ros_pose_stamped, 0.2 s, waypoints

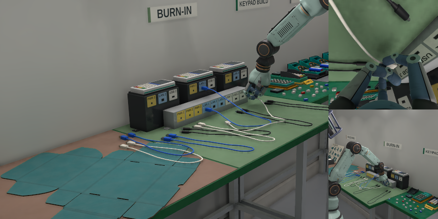R 544 -32 830, 33 -9 -94, 95 3 32, 14, tips 0 28 98, 9 2 129, -8 2 129. Base. Camera -528 1545 1338, 69 -67 -27, -70 -71 -6
pose: {position: {x: 0.5444, y: -0.0316, z: 0.8296}, orientation: {x: 0.692, y: 0.702, z: 0.084, w: 0.149}}
gripper: {position: 0.0138}
thumb: {thumb_x: 0.0000, thumb_y: 0.0276, thumb_z: 0.0984}
index: {index_x: 0.0086, index_y: 0.0022, index_z: 0.1288}
middle: {middle_x: -0.0079, middle_y: 0.0019, middle_z: 0.1286}
base: {forward: 0.0000, left: 0.0000, turn_left: 0.000}

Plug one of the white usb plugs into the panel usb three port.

pose: {position: {x: 0.5557, y: -0.0317, z: 0.8275}, orientation: {x: 0.688, y: 0.708, z: 0.064, w: 0.144}}
gripper: {position: 0.0000}
index: {index_x: -0.0003, index_y: 0.0022, index_z: 0.1233}
middle: {middle_x: 0.0007, middle_y: 0.0010, middle_z: 0.1229}
base: {forward: -0.0001, left: 0.0000, turn_left: 0.000}
